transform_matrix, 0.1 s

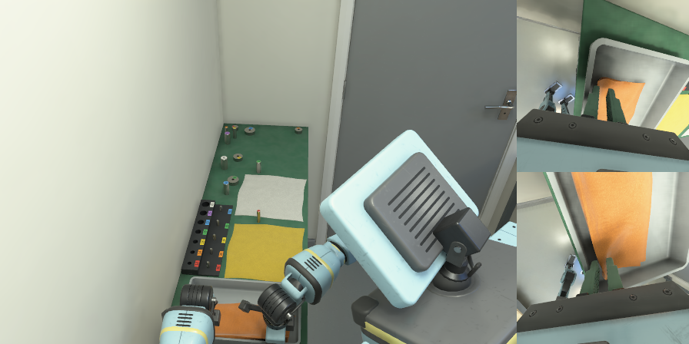R 403 145 43, 17 -16 -97, 70 -68 24, 14. L 537 282 42, 19 -18 -96, 68 -68 26, 14. Base. Camera -134 634 1148, 62 -50 -60, -63 -78 0
right matrix: 0.695 0.698 0.171 0.403 0.719 -0.676 -0.164 0.145 0.001 0.237 -0.972 0.043; gripper: 0.014
left matrix: 0.706 0.683 0.189 0.537 0.708 -0.682 -0.182 0.282 0.005 0.262 -0.965 0.042; gripper: 0.014
base: 0.000 0.000 0.000

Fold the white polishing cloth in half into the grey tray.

right matrix: 0.695 0.700 0.165 0.401 0.719 -0.677 -0.158 0.147 0.001 0.228 -0.974 0.057; gripper: 0.021
left matrix: 0.706 0.684 0.182 0.535 0.708 -0.683 -0.177 0.284 0.004 0.254 -0.967 0.056; gripper: 0.021
